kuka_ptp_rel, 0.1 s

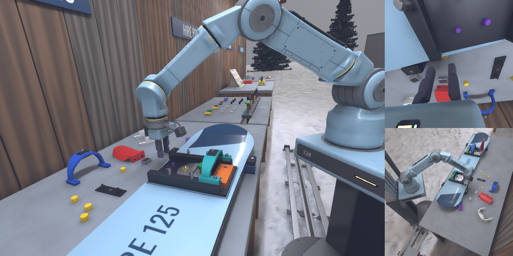R joints 4 55 -19 75 3 62 -3, 669 -148 73, 1 1 -100, 65 76 1, 27. Torso joints 568. Base. Camera 715 425 325, -25 -92 -30, -96 28 -7

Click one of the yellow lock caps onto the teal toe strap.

PTP_REL {A1 0.03, A2 0.24, A3 0.04, A4 0.00, A5 0.17, A6 -0.29, A7 0.03}
